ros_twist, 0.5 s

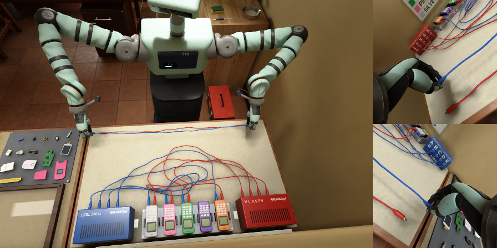R 412 -418 78, 0 0 -100, 100 -1 0, 5, tips 12 30 105, 21 47 105, 4 48 105. L 413 321 78, 0 0 -100, -100 0 0, 5, tips 13 -30 104, 20 -48 105, 5 -49 105. Base. Camera 871 -47 892, -51 7 -86, 8 100 4

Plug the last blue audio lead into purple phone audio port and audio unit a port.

right_twist: {linear: {x: -0.007, y: 0.000, z: 0.003}, angular: {x: 0.00, y: -0.01, z: 0.00}}
right_gripper: {position: 0.000}
right_thumb: {thumb_x: 0.000, thumb_y: 0.000, thumb_z: 0.000}
right_index: {index_x: -0.002, index_y: -0.002, index_z: 0.000}
right_middle: {middle_x: 0.000, middle_y: 0.000, middle_z: 0.000}
left_twist: {linear: {x: -0.007, y: 0.001, z: 0.003}, angular: {x: 0.00, y: -0.01, z: 0.00}}
left_gripper: {position: 0.000}
left_thumb: {thumb_x: 0.000, thumb_y: 0.000, thumb_z: 0.000}
left_index: {index_x: 0.000, index_y: 0.000, index_z: 0.000}
left_middle: {middle_x: 0.000, middle_y: 0.000, middle_z: 0.000}
cmd_vel: {linear: {x: 0.075, y: -0.002}, angular: {z: -0.004}}
